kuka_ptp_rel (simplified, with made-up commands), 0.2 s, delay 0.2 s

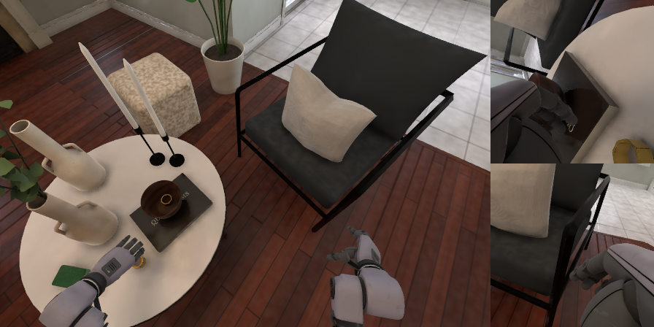R joints -22 -2 130 -13 -68 51, 368 -289 174, 26 28 -92, 71 -70 -2, 96, tips 15 -12 123, 26 105 124, 5 106 125, -16 106 122, -40 102 103. L joints -47 40 121 9 -26 -16, 288 398 104, 30 35 -89, -75 66 0, 78, tips 15 -1 124, 25 -93 126, 5 -93 126, -15 -94 122, -38 -92 108. Torso joints 230. Base. Camera 226 3 877, 51 3 -86, 7 -100 0

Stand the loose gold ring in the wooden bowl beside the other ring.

R: PTP_REL {A1 -0.05, A2 0.12, A3 0.03, A4 0.05, A5 0.00, A6 0.08}
L: PTP_REL {A1 0.00, A2 -0.12, A3 0.04, A4 0.03, A5 -0.05, A6 -0.13}
L: GRIP(77.6)
SET_base({forward -0.4, left -0.1, turn_left -0.14})
